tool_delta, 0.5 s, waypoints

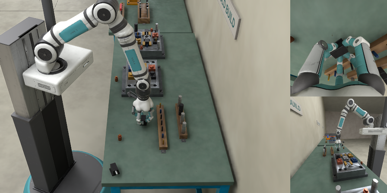R 3 1264 1328, 0 100 0, 100 0 -9, 23, tips 0 -16 146, 28 -9 146, 9 19 144, -9 19 144, -27 -9 145. Base. Camera 2164, 1 64 77, 100 -1 0

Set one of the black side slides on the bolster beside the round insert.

R556493405500500499485t500527480i462512473m492465476r506465477l537515472 B500500500
